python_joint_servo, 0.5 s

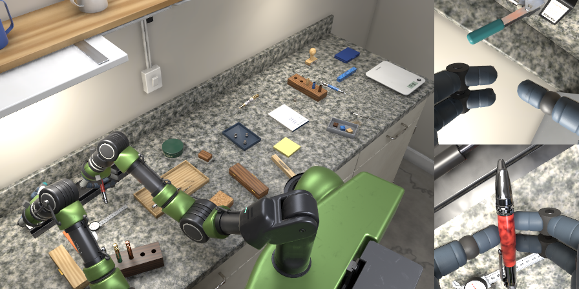R joints -4 50 73 22 -89 128, 785 -152 67, 20 -17 -97, -55 -84 3, 7, tips 0 -12 128, 12 12 130, -12 12 130. L joints -16 49 85 -31 -97 -60, 821 63 176, 78 -29 -55, 3 90 -43, 17, tips 0 18 130, 12 -16 131, -12 -16 131. Torso joints 509. Base. Camera -104 412 1206, 42 -58 -70, -81 -58 -1
right.servo_j([-0.076, 0.880, 1.275, 0.381, -1.545, 2.237])
right.gripper.move(0.007)
right.move_thumb(0.000, -0.012, 0.128)
right.move_index(0.012, 0.012, 0.130)
right.move_middle(-0.012, 0.012, 0.130)
left.servo_j([-0.272, 0.856, 1.481, -0.539, -1.697, -1.053])
left.gripper.move(0.017)
left.move_thumb(0.000, 0.018, 0.130)
left.move_index(0.012, -0.016, 0.131)
left.move_middle(-0.012, -0.016, 0.131)
torso.move(0.509)
base.move(0.000, 0.000, 0.000)

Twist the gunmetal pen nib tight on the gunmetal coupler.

right.servo_j([-0.118, 0.842, 1.405, 0.372, -1.629, 1.876])
right.gripper.move(0.000)
right.move_thumb(0.000, -0.005, 0.125)
right.move_index(0.012, 0.006, 0.127)
right.move_middle(-0.012, 0.005, 0.126)
left.servo_j([-0.272, 0.855, 1.482, -0.539, -1.695, -1.052])
left.gripper.move(0.018)
left.move_index(0.012, -0.017, 0.131)
left.move_middle(-0.012, -0.017, 0.131)
